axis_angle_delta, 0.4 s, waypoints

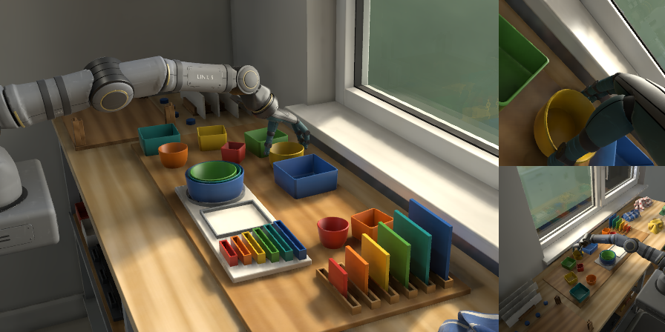R 733 69 60, 2 0 -100, 100 0 2, 81, tips 13 -10 103, 18 86 105, 3 86 106. Base. Camera 123 -1283 651, 33 86 -39, 93 -37 -4

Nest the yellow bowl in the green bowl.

position: -0.6 -0.3 2.9; rotation: -0.03 0.06 -1.00 1.5; gripper: 6.6; thumb: 0.0 1.5 0.3; index: -0.1 -1.1 0.1; middle: 0.0 -0.7 0.0
base: 0.0 0.0 0.0
